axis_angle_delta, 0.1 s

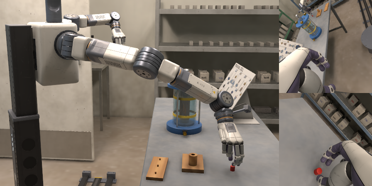R 502 -723 42, 0 0 -100, -31 -95 0, 29, tips 15 24 124, 24 69 125, 7 69 125, -10 40 66, -21 39 60. L 565 456 332, 0 0 -100, 11 99 0, 39, tips 15 -20 125, 23 -73 125, 7 -74 125, -10 -40 66, -21 -39 59. Base. Camera -369 -1624 577, 46 86 -23, 88 -47 0

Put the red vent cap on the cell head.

right position: -0.1 0.0 -2.3; rotation: -0.66 -0.75 0.03 0.1; gripper: 2.1; thumb: 0.0 0.4 0.0; index: 0.0 -0.5 0.0; middle: 0.0 -0.4 0.0; ring: 0.0 0.0 0.0; little: 0.1 0.0 0.0
left position: 0.0 0.0 0.0; gripper: 3.9; thumb: 0.0 0.0 0.0; index: 0.0 0.0 0.0; middle: 0.0 0.0 0.0; ring: 0.0 0.0 0.0; little: 0.0 0.0 -0.1
base: 0.0 0.0 0.0
